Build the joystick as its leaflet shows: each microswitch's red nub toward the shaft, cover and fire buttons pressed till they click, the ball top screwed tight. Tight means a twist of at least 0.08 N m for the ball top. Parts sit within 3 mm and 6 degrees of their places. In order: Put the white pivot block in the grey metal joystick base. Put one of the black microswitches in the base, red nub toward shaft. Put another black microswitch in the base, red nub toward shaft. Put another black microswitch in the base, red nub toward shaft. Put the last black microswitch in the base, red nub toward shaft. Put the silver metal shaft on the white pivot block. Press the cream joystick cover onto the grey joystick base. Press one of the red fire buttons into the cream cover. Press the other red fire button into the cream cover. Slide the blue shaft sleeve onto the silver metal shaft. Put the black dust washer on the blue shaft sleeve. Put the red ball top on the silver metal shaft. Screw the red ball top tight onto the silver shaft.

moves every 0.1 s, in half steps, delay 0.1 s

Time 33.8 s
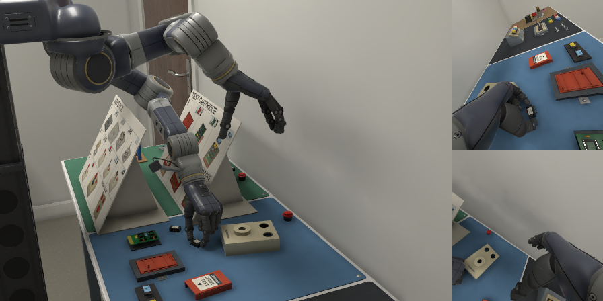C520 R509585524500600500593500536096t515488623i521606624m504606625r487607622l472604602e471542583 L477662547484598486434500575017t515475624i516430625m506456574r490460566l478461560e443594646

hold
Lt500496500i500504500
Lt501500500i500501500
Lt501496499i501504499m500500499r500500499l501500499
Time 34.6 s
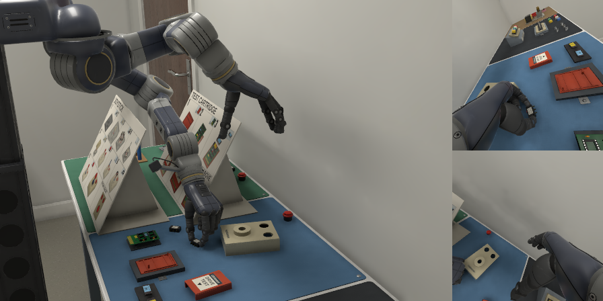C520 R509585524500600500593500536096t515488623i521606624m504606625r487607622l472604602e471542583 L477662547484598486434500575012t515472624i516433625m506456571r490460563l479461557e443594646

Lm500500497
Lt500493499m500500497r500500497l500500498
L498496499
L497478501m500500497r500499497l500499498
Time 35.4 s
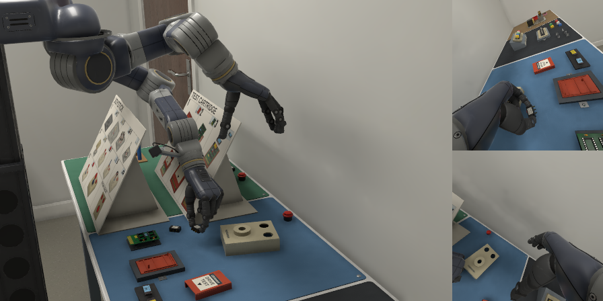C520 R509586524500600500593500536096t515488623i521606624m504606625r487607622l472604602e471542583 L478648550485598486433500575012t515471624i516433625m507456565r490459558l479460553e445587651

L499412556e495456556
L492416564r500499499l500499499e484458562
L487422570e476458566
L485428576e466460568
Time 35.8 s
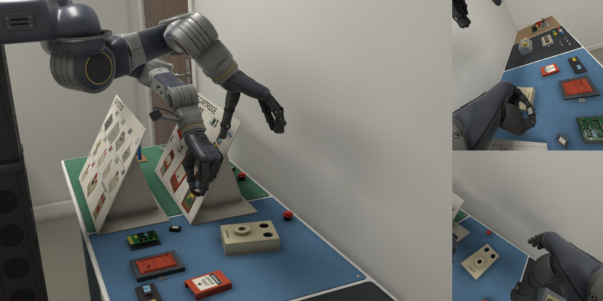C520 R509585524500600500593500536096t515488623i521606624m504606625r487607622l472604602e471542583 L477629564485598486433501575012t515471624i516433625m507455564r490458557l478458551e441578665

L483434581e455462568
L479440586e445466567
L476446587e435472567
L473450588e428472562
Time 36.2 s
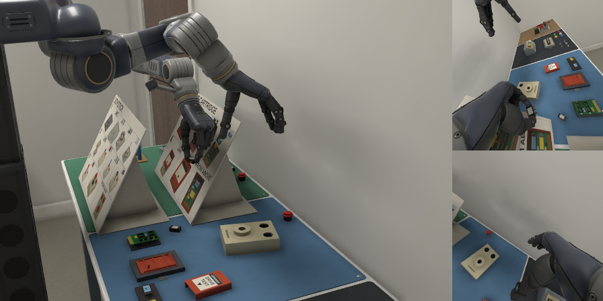C520 R509586524500600500593500536096t515488623i521606624m504606625r487607622l472604602e471542583 L473616583485598486433501575012t515471624i516433625m507455564r490458557l478458551e430571680

L472454592e419476556
L471460594e412484549
L470466596500498500500e405488539
L470470596500492500500e399490533
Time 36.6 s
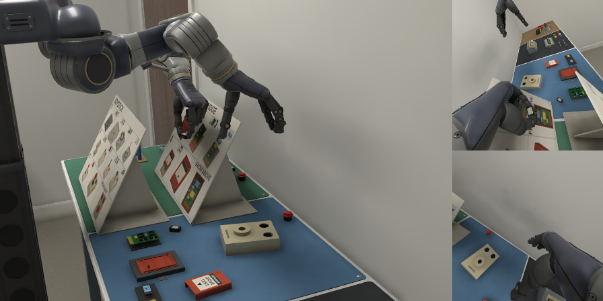C520 R509585524500600500593500536096t515488623i521606624m504606625r487607622l472604602e471542583 L467607604485598486433501574012t515471624i516433625m507455564r490458557l478458551e410567691

L468474597499484502500e394494522
L467478599499476502500e390496512
L469482600500470500500e385496503
L469488600500468500500
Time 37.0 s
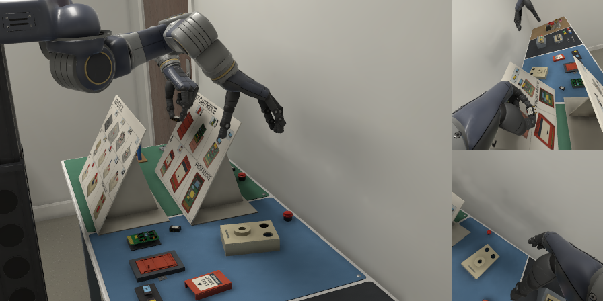C520 R509585524500600500593500536096t515488623i521606624m504606625r487607622l472604602e471542583 L461602626488598483421501561012t515471624i516433625m507455564r490458557l478458551e384566695

L468492601501468503500
L469496600501468503500e403502479
L471502600500468500500e412502471
L471508600500468500500e426504468
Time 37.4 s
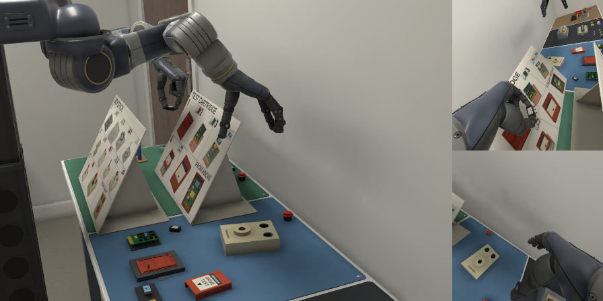C520 R509585524500600500593500536096t515488623i521606624m504606625r487607622l472604602e471542583 L454602649492598480408501540012t515471624i516433625m507455564r490458557l478458551e361567690

L473512599502468501500e439508469
L474518597502468501500e447508470
L476524598500468500500e459510473
L479530597500468500500e471516476
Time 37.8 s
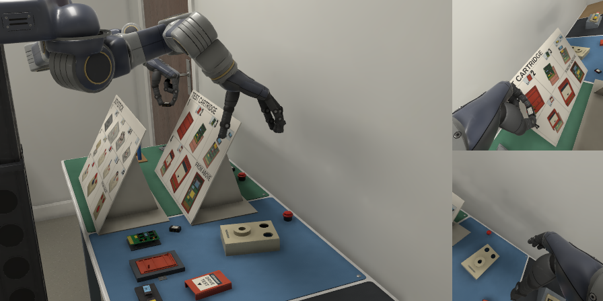C520 R509585524500600500593500536096t515488623i521606624m504606625r487607622l472604602e471542583 L450605669497598479402501519012t515471624i516433625m507455564r490458557l478458551e351568685

L481536596502466501500e478512480
L485542591502466501500
L489548588502468501500
L493558583502468501500
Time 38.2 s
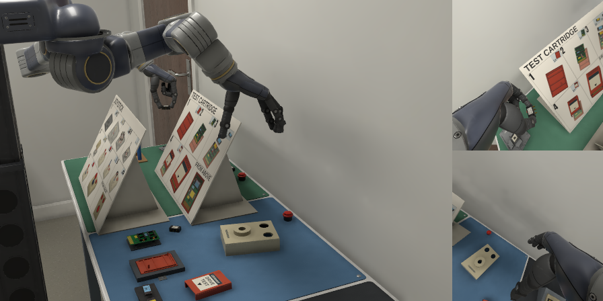C520 R509585524500600500593500536096t515488623i521606624m504606625r487607622l472604602e471542583 L446615693503598478400501491012t515471624i516433625m507455564r490458557l478458551e346573679

L497564578502468501500e509524495
L503570572503468499500t502493498i500507498r500499500e514526497
L508576566503468499500e520530499
L513582555501466498500e526534500
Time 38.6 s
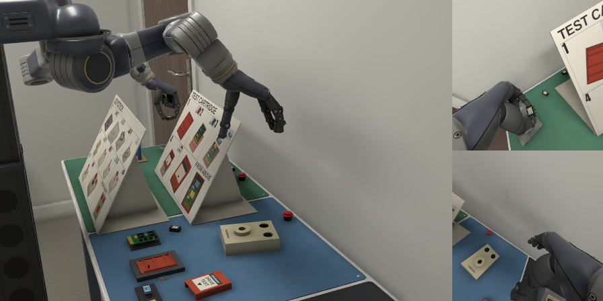C520 R509585524500600500593500536096t515488623i521606624m504606625r487607622l472604602e471542583 L447629708507598480405501469012t516471624i515433625m507455564r490458557l478458551e347578678

L517584543500468500500
L518576531502474501500
L517562517503478499500
L510542506503484499500
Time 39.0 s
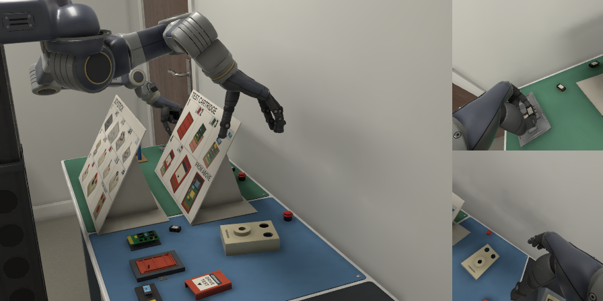C520 R509585524500600500593500536096t515488623i521606624m504606625r487607622l472604602e471542583 L450647718511598481414500449012t516471624i515433625m507455564r490457557l478458551e353585678

L504528500t499494499
L503516499
L501508498502498501500
hold
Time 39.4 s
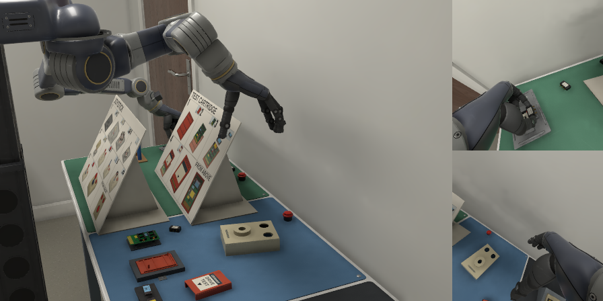C520 R509585524500600500593500536096t515488623i521606624m504606625r487607622l472604602e471542583 L452653718512598483417501444013t515472624i515433625m507455564r490457557l478458551e356589676

hold
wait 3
L501496496
hold
hold
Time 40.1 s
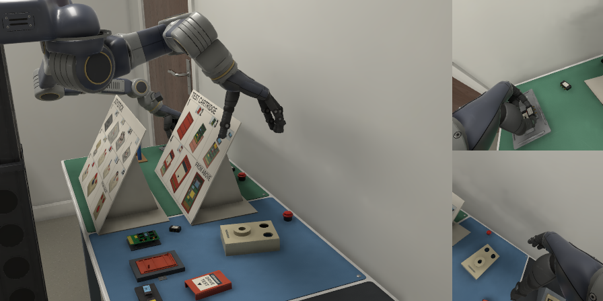C520 R509585524500600500593500536096t515488623i521606624m504606625r487607622l472604602e471542583 L452653718512598483417501444013t515472624i515433625m507455564r490457557l478458551e356589676

hold
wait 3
L499504497499502497500
L501510498500504496500
L501512498
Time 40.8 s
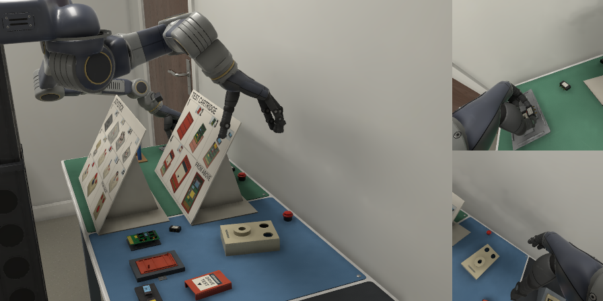C520 R509585524500600500593500536096t515488623i521606624m504606625r487607622l472604602e471542583 L452654718514597482416502446013t515472624i515433625m507455564r490457557l478458551e356590676

L499510497e504502501
L499510497e503498503
L499508497
L499504497
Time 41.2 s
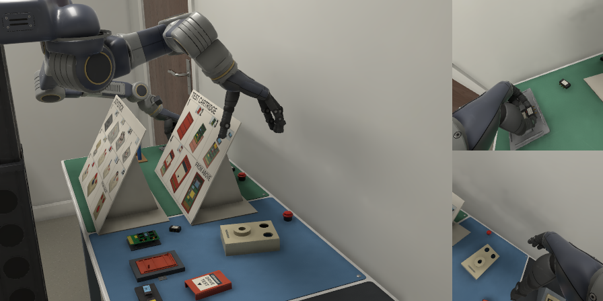C520 R509585524500600500593500536096t515488623i521606624m504606625r487607622l472604602e471542583 L452657718514597482416502446013t515472624i515433625m507455564r490457557l478458551e357591676

hold
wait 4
L499500497t500496499i501504499
Lt500499500i500501500
Lt500502500i500498500
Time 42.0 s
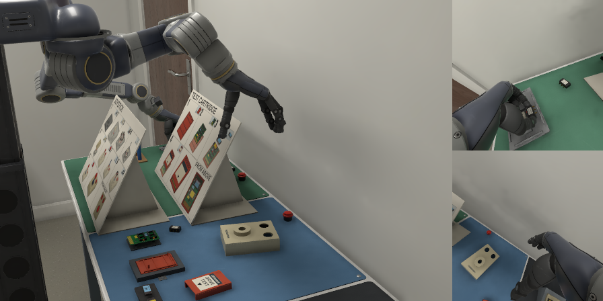C520 R509585524500600500593500536096t515488623i521606624m504606625r487607622l472604602e471542583 L452657718514597482416502446013t515472624i515433625m507455564r490457557l478458551e357591676

L499498497t500503500i500497500
L499496497t500504500i500496500
L499490497t500506500i500495500m500501503r500501502l500501501
L499472497500502500500i500497500m500501506r500502503l500502504
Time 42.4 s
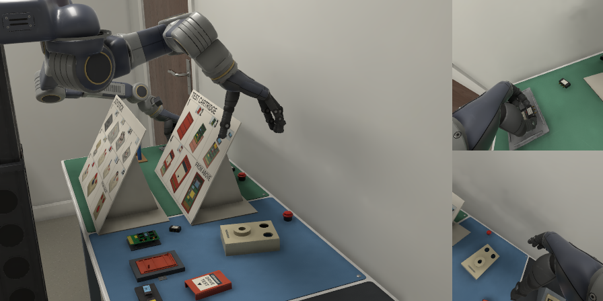C520 R509585524500600500593500536096t515488623i521606624m504606625r487607622l472604602e471542583 L452657718514597482416502446019t515476624i515428625m507456564r490458557l478459551e357591676

L499454497500508500500t500504500m500500506r500503504l500501503
L500442496500520500500m500500506r500501506l501501505
L500438496500530500500m500500505l501501504
L501438492500534500500l501501504
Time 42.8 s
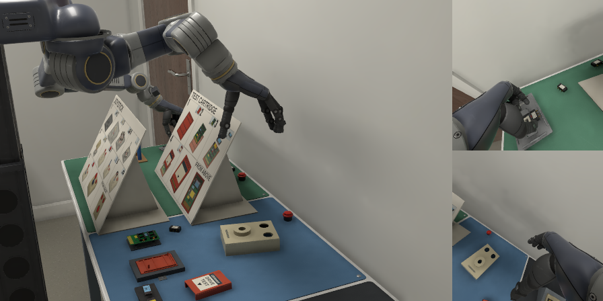C520 R509585524500600500593500536096t515488623i521606624m504606625r487607622l472604602e471542583 L452647718512597481411502455023t515480624i515427625m507456571r490460563l478460556e356588678

L502436490498536499500r500500502e509468525
L501436487498538499500r500500502e513466527
L500436483500538500500l500500501e515470523
L499436480500538500500e515472521
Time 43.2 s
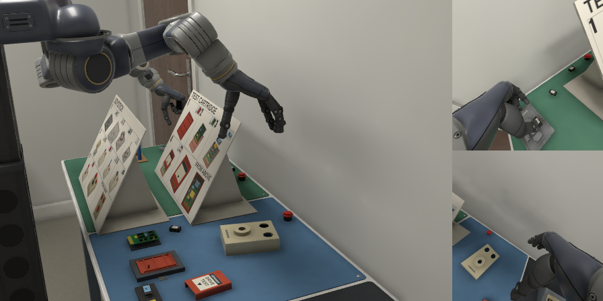C520 R509585524500600500593500536096t515488623i521606624m504606625r487607622l472604602e471542583 L452632715505597478401502485023t515480624i515427625m507456574r490460566l479461559e358579684

L501438477500538500500e519470523
L500440472500536500500e520470521
L499442470500536500500e520472519
L499444465500536500500e520472519
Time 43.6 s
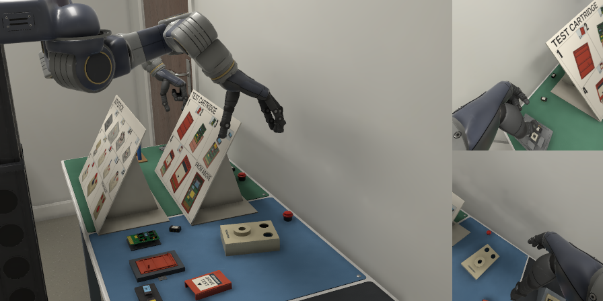C520 R509585524500600500593500536096t515488623i521606624m504606625r487607622l472604602e471542583 L452618710499598478401502514023t515480624i515427625m507456574r490460566l479461560e361573688

L498448461499538502500
L498450456499538502500
L498454450498536499500
L498462445498536499500
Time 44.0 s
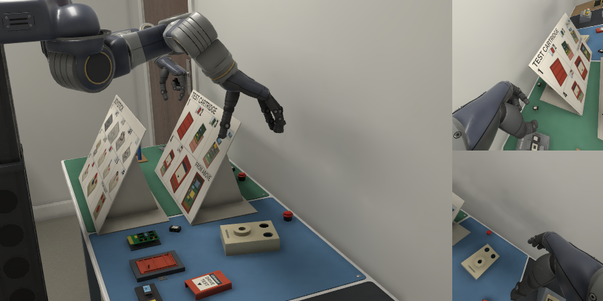C520 R509585524500600500593500536096t515488623i521606624m504606625r487607622l472604602e471542583 L452609702493598479408501538023t515480624i515427625m507456574r490460566l479461560e364569690

L498468441500538500500e519480512
L498474439500538500500
L497480436500536500500
L498486435500536500500
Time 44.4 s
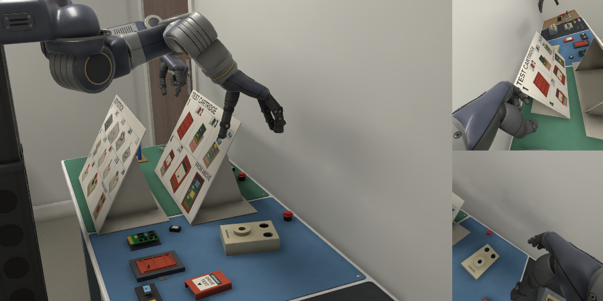C520 R509585524500600500593500536096t515488623i521606624m504606625r487607622l472604602e471542583 L451602690488598482422502563023t515480624i515427625m507456574r490460566l479461560e368565692

L499492433500538500500
L499498433500538500500e529498507
L499504433499536502500e527496507
L499508433499536502500
